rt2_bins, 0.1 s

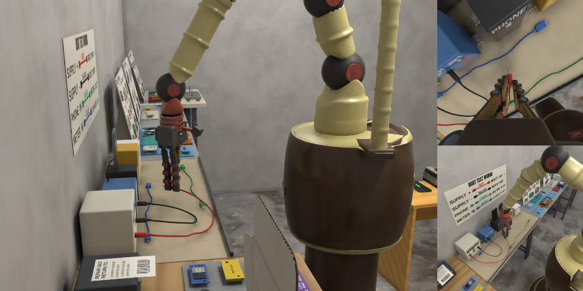R 540 151 60, 0 -1 -100, -37 -93 1, 10. Base. Camera 401 1433 538, 1 -96 -27, -100 -1 -1

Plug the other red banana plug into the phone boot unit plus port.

0 130 139 128 128 127 153 255 128 128 128
